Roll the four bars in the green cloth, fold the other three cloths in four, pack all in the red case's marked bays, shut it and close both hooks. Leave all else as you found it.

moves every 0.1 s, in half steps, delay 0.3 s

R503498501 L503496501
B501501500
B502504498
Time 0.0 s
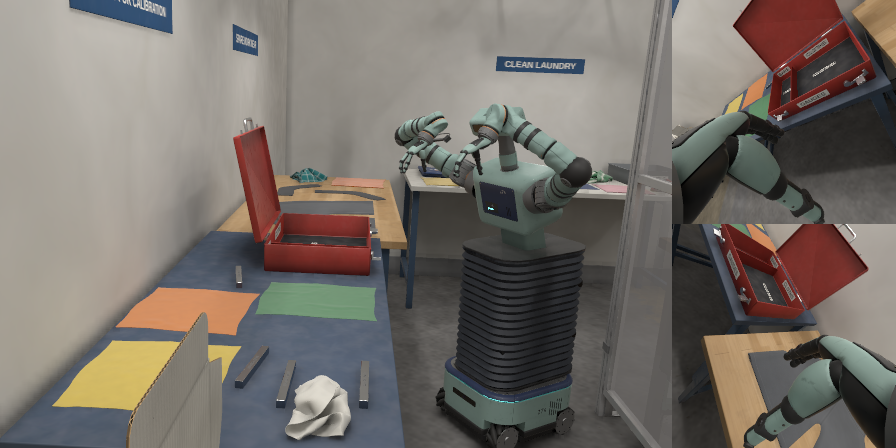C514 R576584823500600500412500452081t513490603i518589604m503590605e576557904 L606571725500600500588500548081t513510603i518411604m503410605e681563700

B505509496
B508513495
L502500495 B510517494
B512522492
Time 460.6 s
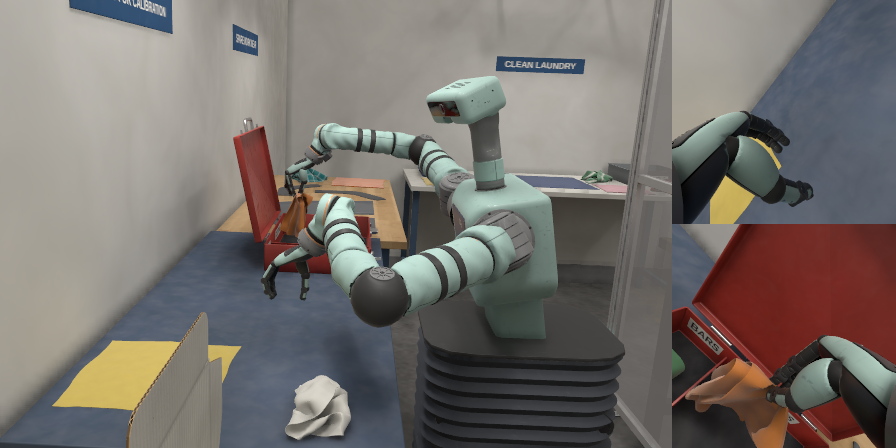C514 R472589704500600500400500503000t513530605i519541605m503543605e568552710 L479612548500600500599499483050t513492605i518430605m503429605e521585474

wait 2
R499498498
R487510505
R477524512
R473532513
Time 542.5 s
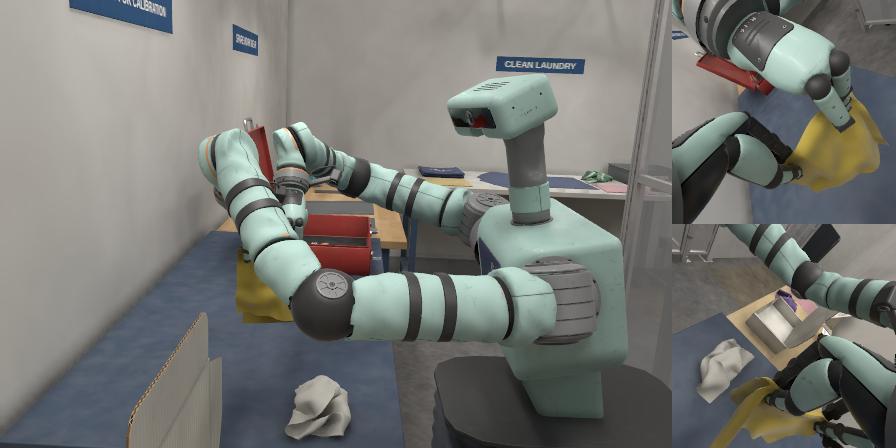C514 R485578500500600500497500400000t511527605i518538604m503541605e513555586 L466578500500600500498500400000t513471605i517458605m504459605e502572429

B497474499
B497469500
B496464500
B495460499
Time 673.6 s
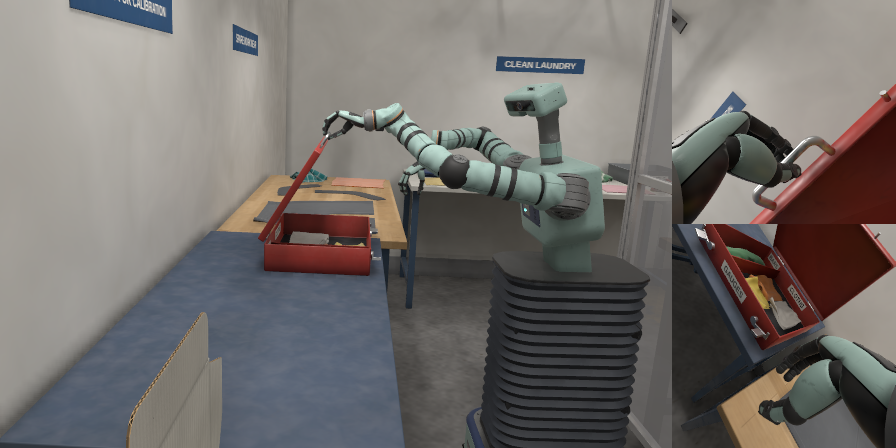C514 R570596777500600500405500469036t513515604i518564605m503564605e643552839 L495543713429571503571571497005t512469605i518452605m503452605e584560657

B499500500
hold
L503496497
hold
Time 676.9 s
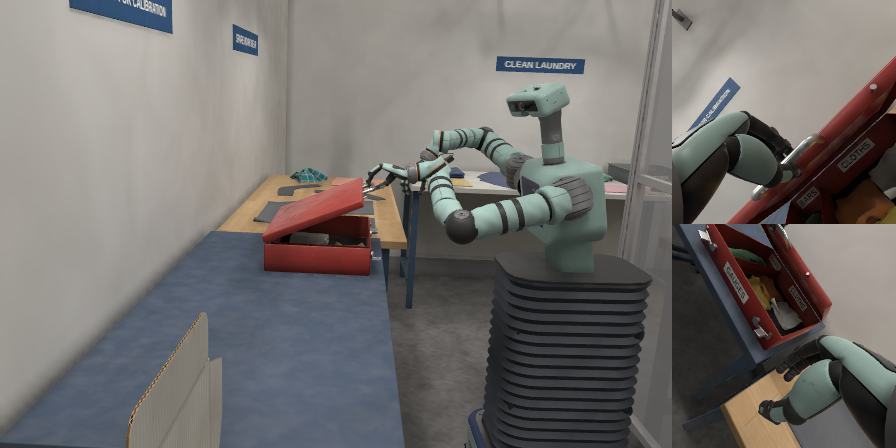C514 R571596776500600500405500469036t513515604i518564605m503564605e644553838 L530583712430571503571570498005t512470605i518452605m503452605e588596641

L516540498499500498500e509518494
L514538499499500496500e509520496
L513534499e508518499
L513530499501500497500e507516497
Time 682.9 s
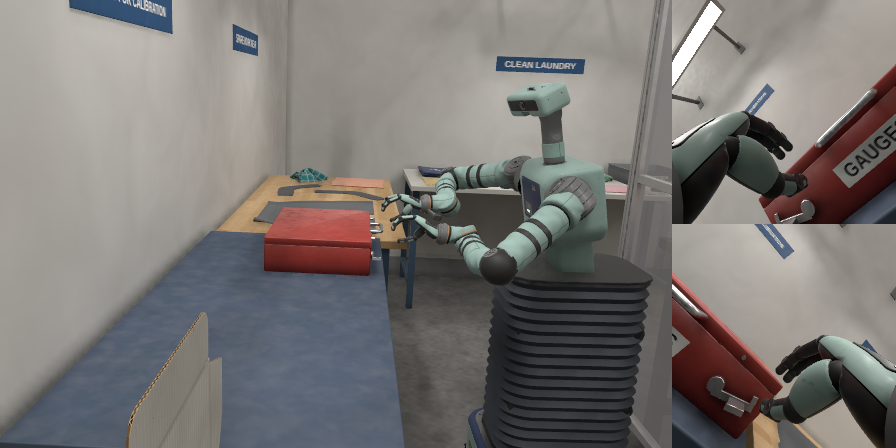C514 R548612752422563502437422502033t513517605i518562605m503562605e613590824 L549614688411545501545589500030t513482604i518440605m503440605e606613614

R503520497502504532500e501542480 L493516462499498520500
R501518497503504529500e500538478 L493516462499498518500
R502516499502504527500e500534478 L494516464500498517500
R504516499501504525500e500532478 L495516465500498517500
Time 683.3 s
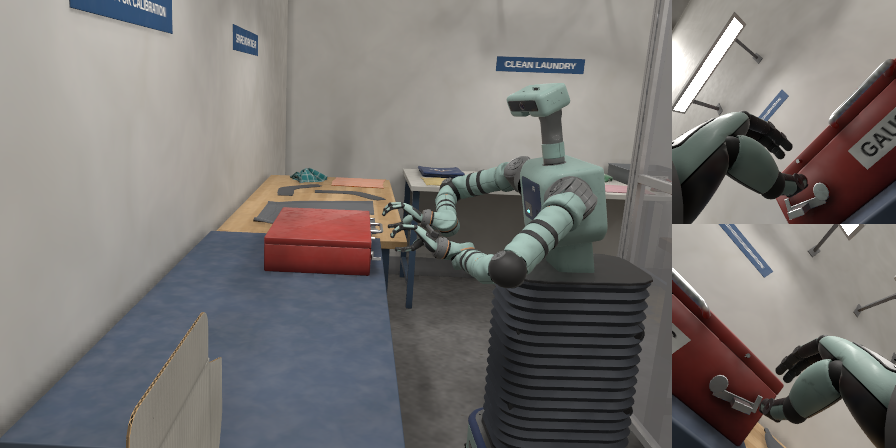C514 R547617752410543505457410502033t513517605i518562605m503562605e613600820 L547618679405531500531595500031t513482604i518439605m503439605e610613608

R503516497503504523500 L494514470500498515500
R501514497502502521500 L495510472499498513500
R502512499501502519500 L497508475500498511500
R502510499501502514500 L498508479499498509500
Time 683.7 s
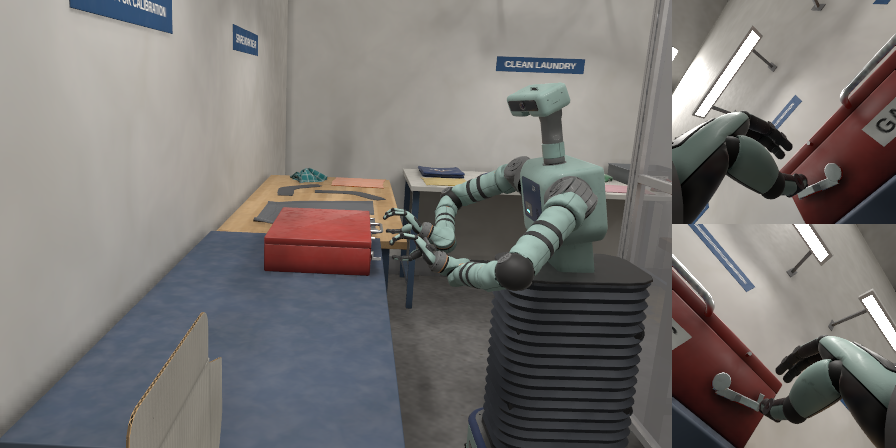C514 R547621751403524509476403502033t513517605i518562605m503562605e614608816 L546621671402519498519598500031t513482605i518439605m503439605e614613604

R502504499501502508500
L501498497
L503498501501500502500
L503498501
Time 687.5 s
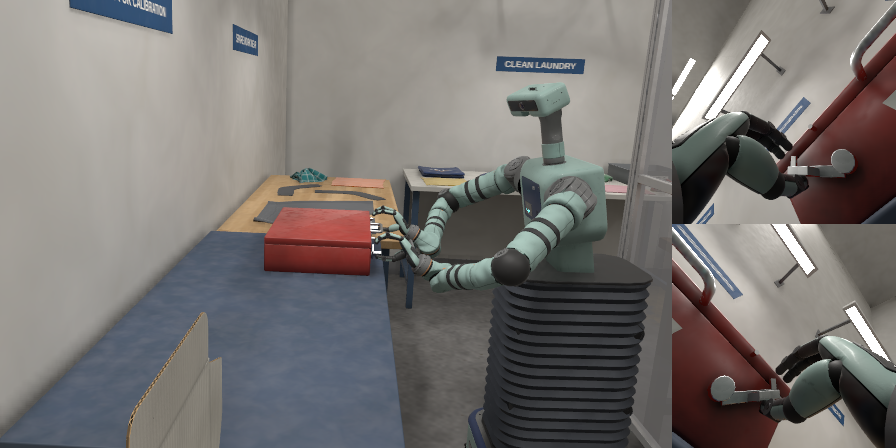C514 R537618752401511511489401501033t513516605i518562605m503562605e610609811 L534619666401510497510599500032t513484605i518439605m503439605e611610605

R502486495 L502486506t500498500
R502486495 L503486507
R501486493 L503486507
R501486493 L503488507t501498499e491494506
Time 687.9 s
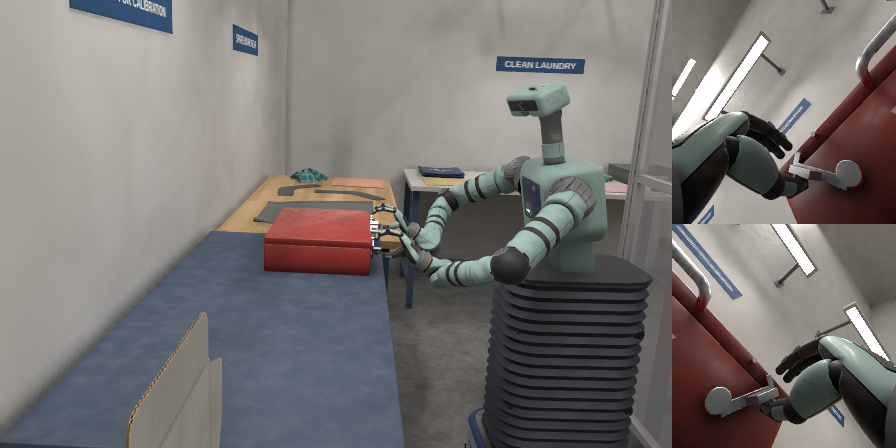C514 R537615751401511511489401501032t512517604i518562605m503562605e609608811 L534616667401510497510599500032t512484605i518439605m503439605e611610605

R503488492t501501500 L503490507e490494506
R503490492 L503490507
R501490493 L503488507t501500500
R502490495t501500501 L503490507
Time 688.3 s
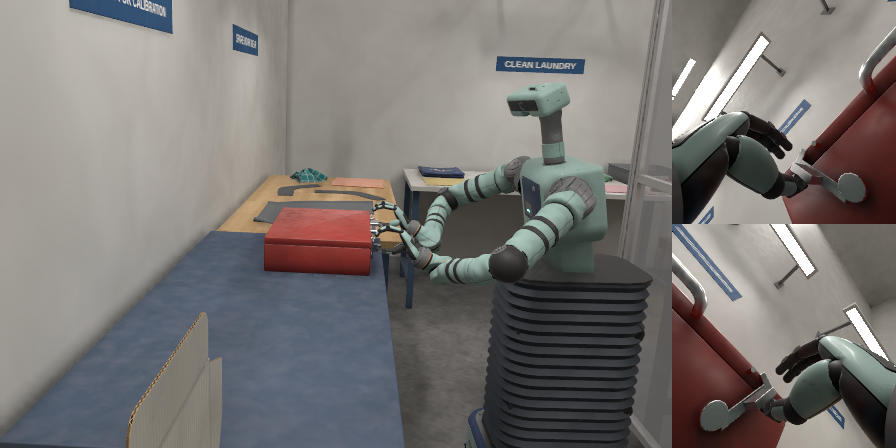C514 R537613749401511511489401501032t512517604i518562605m503562605e609608810 L534614669401510497510599500031t512482604i518439605m503439605e610609605

R502492495 L502492506
R502494495e493494494 L501494504
L501494504t502500500
R501494497t502500500 L501494504
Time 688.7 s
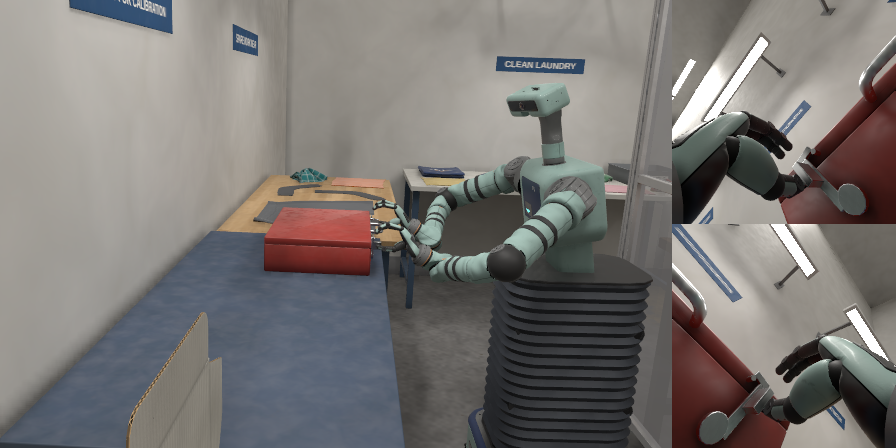C514 R537612748401511511489401501032t512517604i518562605m503562605e608608810 L534613670401510497510599500031t512482604i518439605m503439605e609608606

Lt502500501
R501496497 L503496503
hold
R502496499 Lt501500500
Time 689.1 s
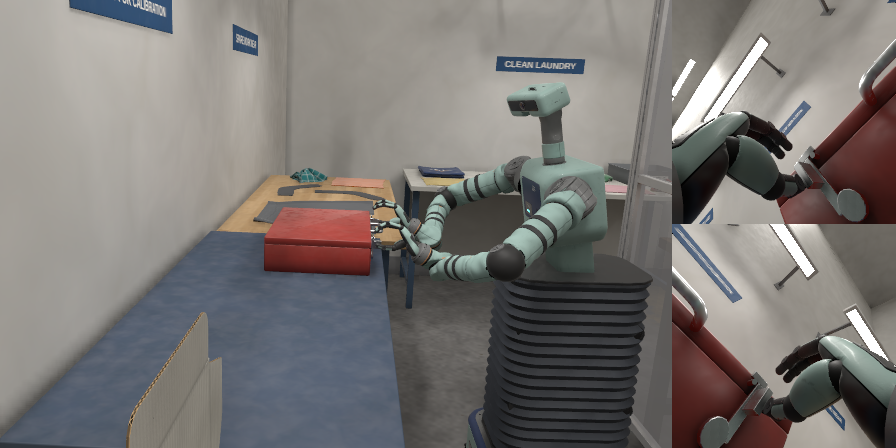C514 R537611747401511511489401501032t513517605i518562605m503562605e607607809 L534612671401510497510599500031t513483604i518439605m503439605e608608606

hold
hold
Rt501500499 L501496502
Lt500500499
R502496499 L503496503
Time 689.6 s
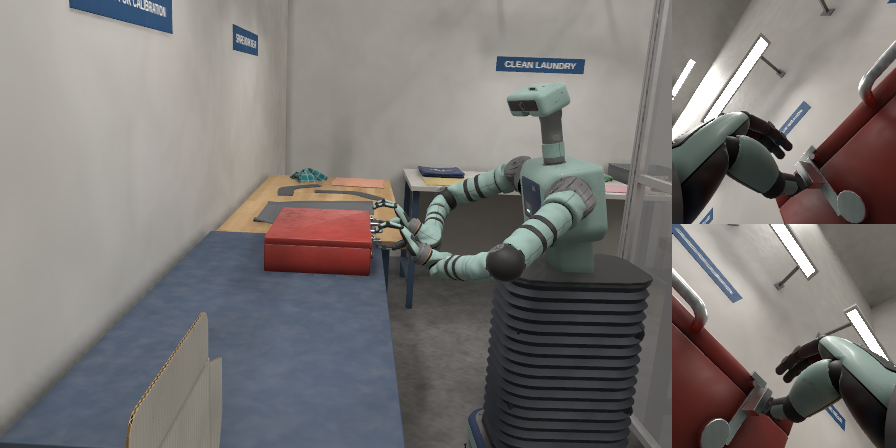C514 R537611747401511511489401501032t513517605i518562605m503562605e607607809 L534612671401510497510599500032t513483605i518439605m503439605e608608607

L503496503
R504496499
L503496501t500500501
Rt501500501
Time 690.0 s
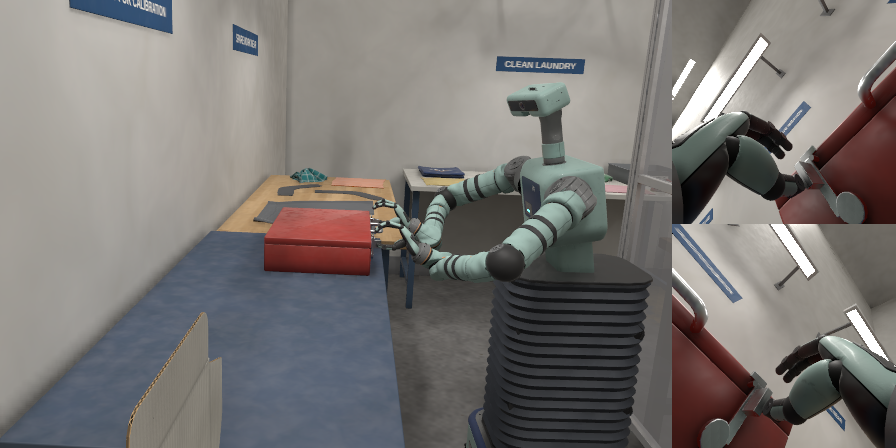C514 R537611747401511511489401501032t513517604i518562605m503562605e607607809 L534612671401510497510599500031t513483604i518439605m503439605e608608607

L503496501t501500501
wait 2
R503496501 L503496497
R504496505 L504496494t502500500
R506498509 L506496493
R507498508t500500499m500501500 L507496491t500501500m500499500
R512496508t499500500 L510496494
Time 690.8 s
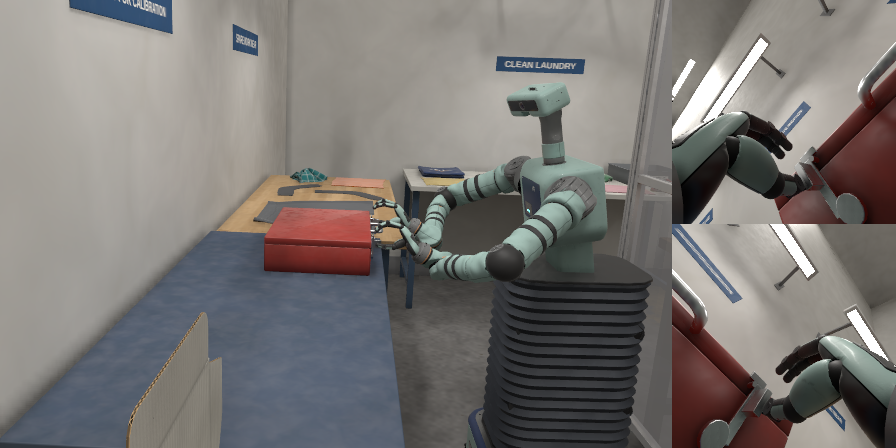C514 R537611746401511511489401501033t513517605i518562605m503562605e607607809 L534612671401510497510599500032t512483605i518439605m503439605e608608607

R517496506t499498500i500502500m500502500 L517498495t499502500i500498501m500498500
R523496504 L524498495
R529496503t500498500i500502500m500502500 L528498495i500498500m500498500
R529496503t500497500i500502500m500502500 L529496497t500502500i500498500m500497500
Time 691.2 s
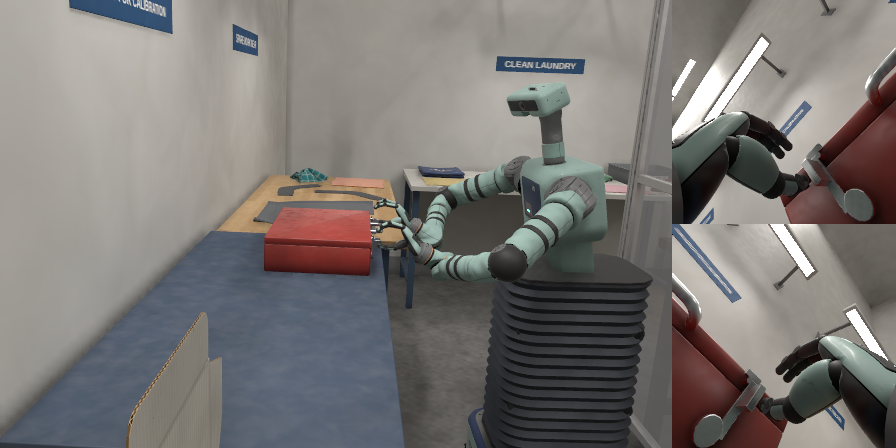C514 R538611748401511511489401501033t513517604i518562605m503562605e608607810 L536611670401510497510599500033t513484605i518439605m503438605e609608605

R527498504i500502500m500502500 L527496498m500499500e506500493
R523498504t500496500i500504500m500504500 L525498497t500504500i500496500m500497500e504498494
R520498501t500498500i500502500m500502500 L522498496t500502500i500499500m501499500
R520498501t500495500i500505500m500505500e501500502 L520498496t500506500i500495500m501495500
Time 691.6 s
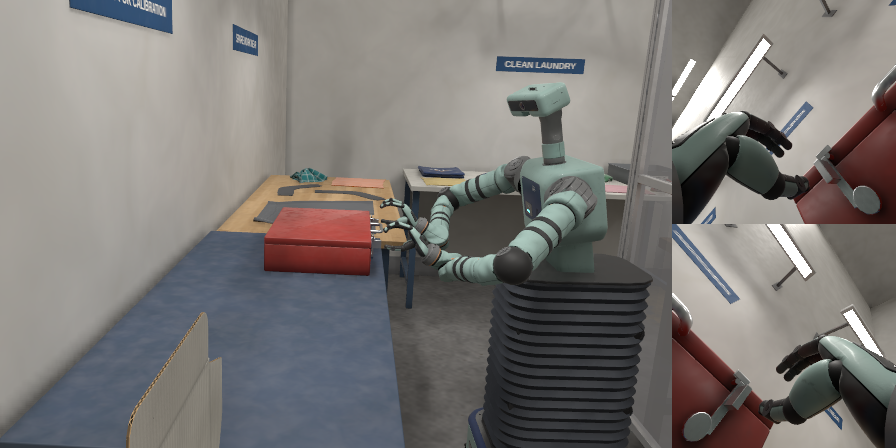C514 R544611749401511511489401501037t513515605i518564605m503564605e611608813 L541612669401510497510599500037t513485605i518436606m503436605e612609603

R518500501t500498500i500502500m500502500 L518498497t500501500i500499500m500498500
R516500502t500493500i500507500m500507500 L518500497t500506500i500494500m500494500
R518500501t500498500i500502500m500502500 L518500497t500502500i500498500m500498500
R518500501t500493500i500506500m500506500 L518500497t500507500i500493500m500493500
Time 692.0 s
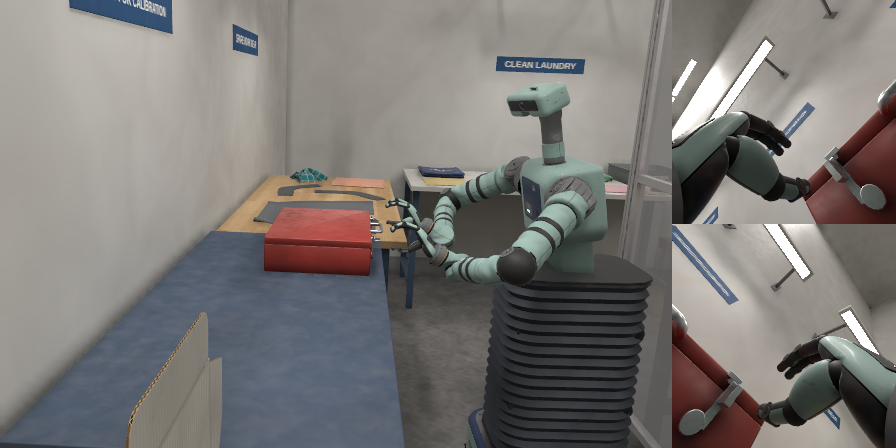C514 R548611749401511511489401501044t513511605i518568605m503568605e612609814 L546612668401510497510599500043t513489605i518433606m504433606e614609601

R515500500t500497500i500502500m500502500 L518500497t500503500i500497500m500497500
R515500500t500492500i500507500m500507500 L516500498t500508500i500492500m500492500
R513502501t500497500i500503500m500503500 L516502496t500504500i500496500m500496500
R513502501t500493500i500507500m500508500 L514502497t500509499i500492499m500492499
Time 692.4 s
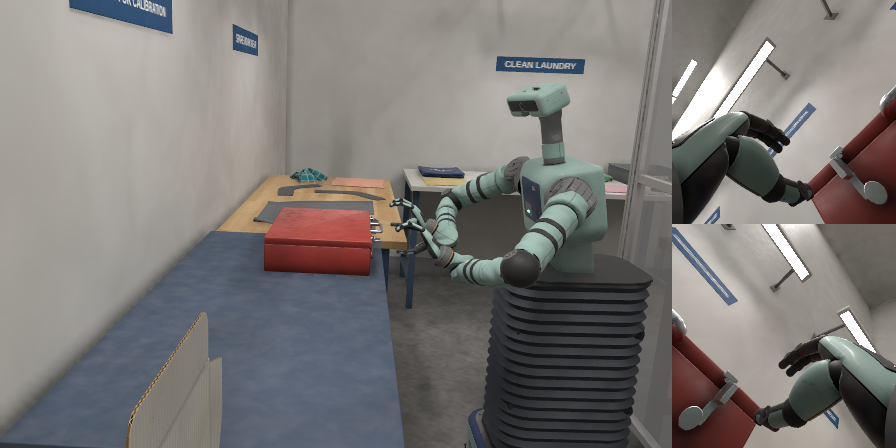C514 R552612750401511511489401501054t512506605i518573606m503573605e614610815 L549612667401510497510599500052t513493605i518428606m504428606e616610600

R513502501t500497500i500504500m500504500 L514500497t500505499i500496499m500496499
R512500502t500492499i500508499m500508500 L514500497t500509499i500493500m500491500
R511500500t500496500i500503500m500503500 L512500497t500503500i500498500m500498500
R509500501t500493499i500506499m501507500 L510500498t500506499i500494499m500494500
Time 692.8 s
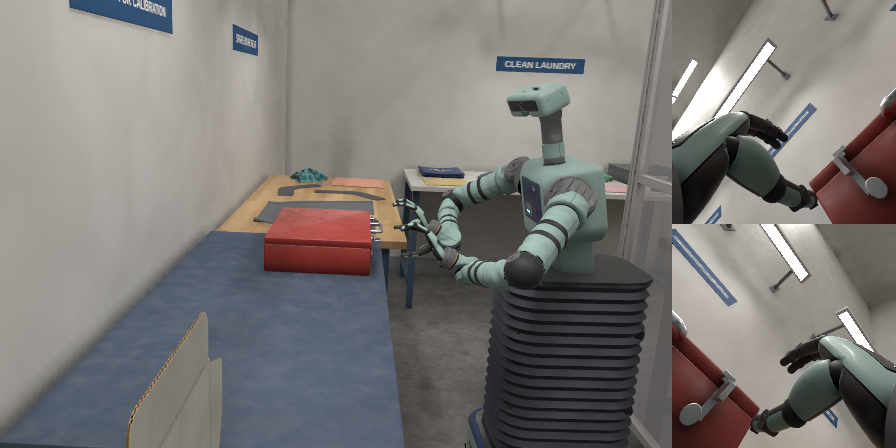C514 R555613750401511511489401501066t512500605i518579606m503579605e615611815 L553613666401510497510599500066t512500605i518421606m503421605e618611599

R509498501i500504499 L510500498m500496500
L506498500
R503498501
hold
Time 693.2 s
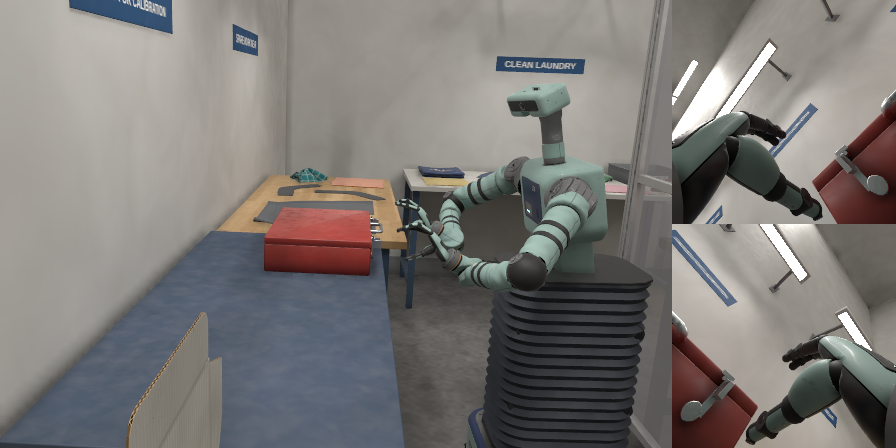C514 R556613750401511511489401501081t512493604i518586605m503586606e616612816 L555614666401510497510599500080t512507604i518415605m503415605e619611598

hold
B499500500
B490500500
B475500500
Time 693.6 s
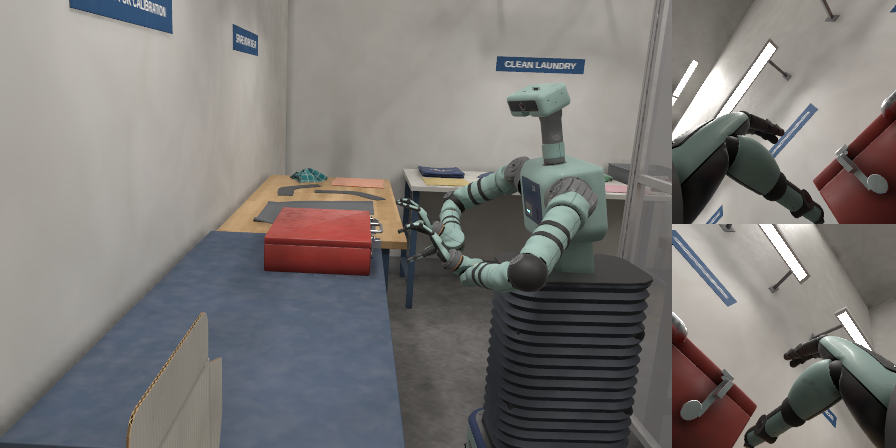C514 R557614750401511511489401501081t512490603i518589604m504589606e616612816 L555614666401510497510599500081t512510603i518411604m503411605e619611598

B463500500
B459500500
B464500500
B477500500
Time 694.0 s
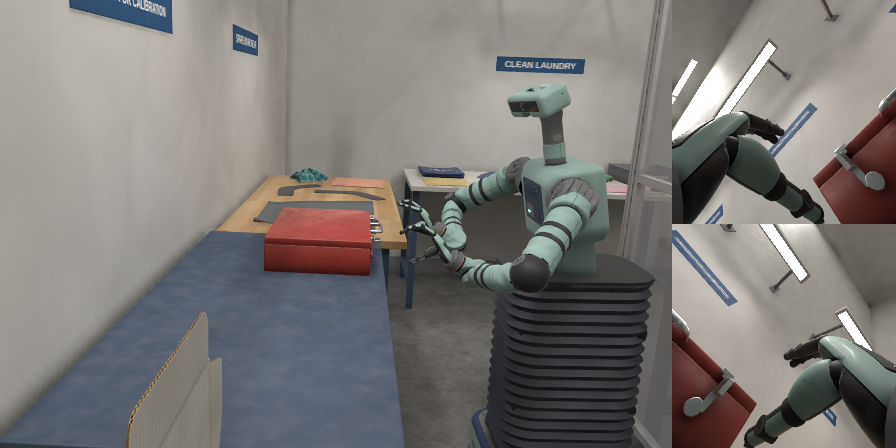C514 R560615750401512511488401501081t512490603i518589604m504589606e621612816 L559615666401511497511599500081t512510603i518411604m503411605e625611597

hold
hold
hold
hold
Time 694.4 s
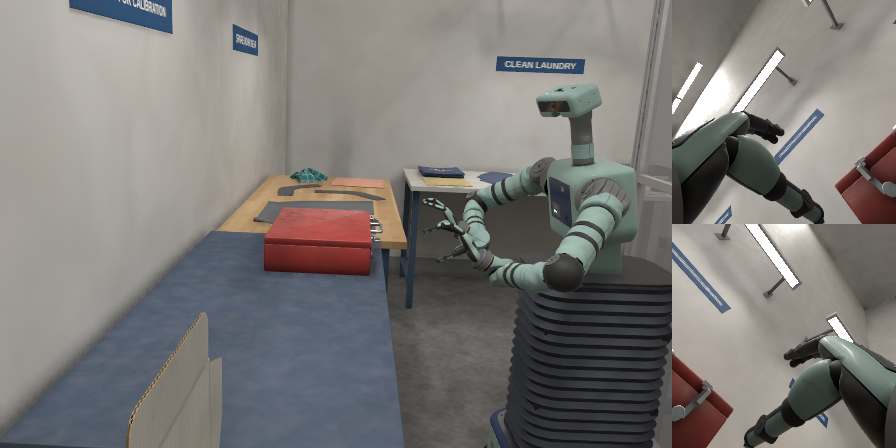C514 R579612750401510511490400501081t512490603i518589604m504589606e636612815 L577613665400509497509600500081t512510603i518411604m503411605e639611597

hold
hold
hold
hold
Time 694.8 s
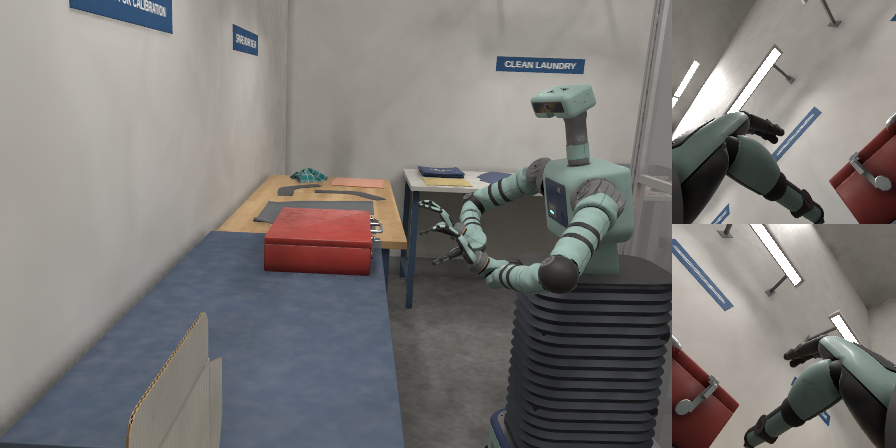C514 R575614750401511511489401501081t512490603i518589604m504589606e636612816 L574615665401511497511599500081t512510603i518411604m503411605e639611597

hold
hold
hold
hold
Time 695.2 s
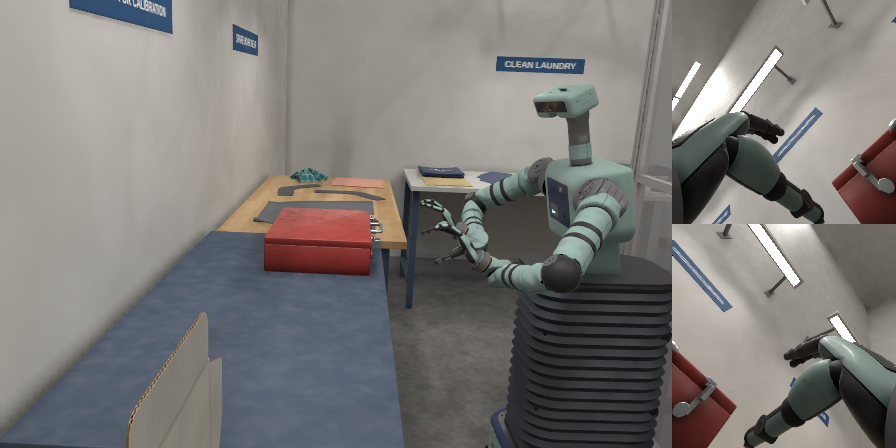C514 R577614750401511511489401501081t512490603i518589604m504589606e636612815 L575614665401510497510599500081t512510603i518411604m503411605e639611597

hold
hold
hold
hold
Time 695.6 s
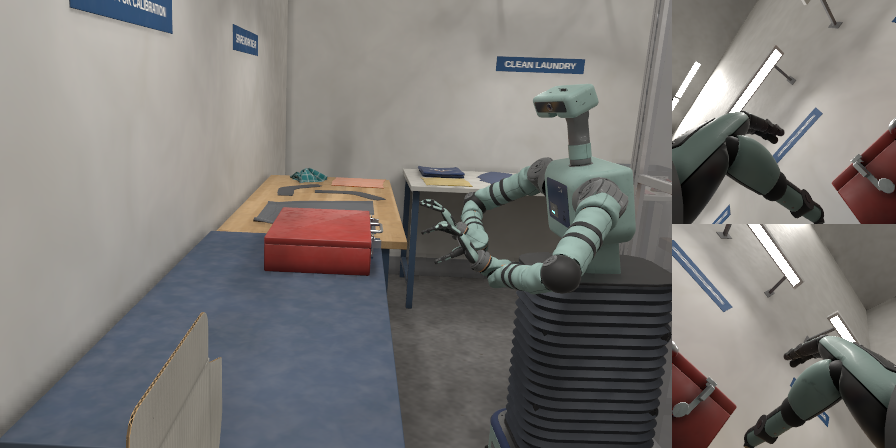C514 R577613750401511511489401501081t512490603i518589604m504589606e636612815 L575614665401510497510599500081t512510603i518411604m503411605e639611597

hold
hold
hold
hold
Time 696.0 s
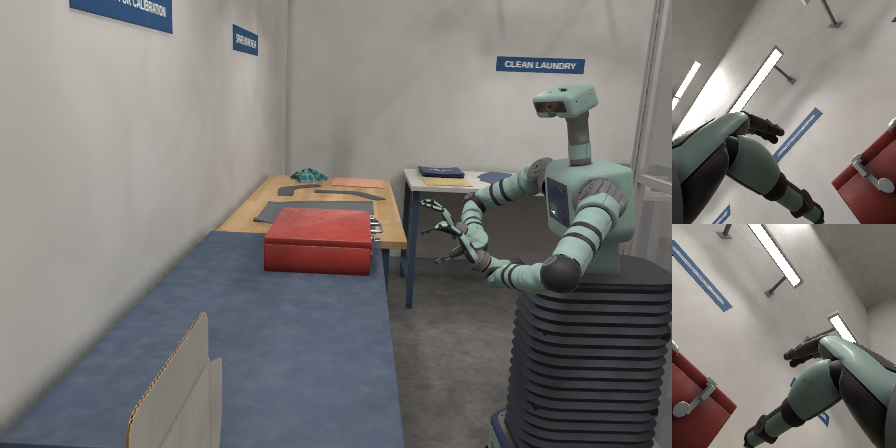C514 R577614750401511511489401501081t512490603i518589604m504589606e636612815 L575614665401510497510599500081t512510603i518411604m503411605e639611597

hold
hold
